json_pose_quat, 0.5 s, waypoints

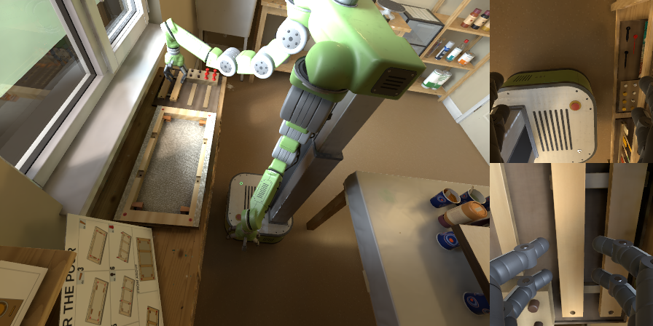R 594 -398 854, 0 0 -100, 100 1 0, 42, tips 18 -29 147, 18 29 147, -18 29 146, -18 -29 147. L 148 348 572, 0 0 -100, 99 -11 0, 126, tips 18 74 147, 18 -74 147, -18 -74 147, -18 74 147. Base. Camera 276 654 1636, -9 -57 -82, -99 -5 14
{"right": {"position": [0.594, -0.398, 0.854], "rotation": [0.001, 0.705, 0.709, 0.002], "gripper": 0.042, "thumb": [0.018, -0.029, 0.147], "index": [0.018, 0.029, 0.147], "middle": [-0.018, 0.029, 0.146], "ring": [-0.018, -0.029, 0.147]}, "left": {"position": [0.148, 0.348, 0.572], "rotation": [0.001, -0.746, -0.666, 0.000], "gripper": 0.126, "thumb": [0.018, 0.074, 0.147], "index": [0.018, -0.074, 0.147], "middle": [-0.018, -0.074, 0.147], "ring": [-0.018, 0.074, 0.147]}, "base": [0.000, 0.000, 0.000]}

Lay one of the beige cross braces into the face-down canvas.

{"right": {"position": [0.593, -0.400, 0.813], "rotation": [0.000, 0.704, 0.710, 0.002]}, "left": {"rotation": [0.000, -0.746, -0.666, 0.000]}}
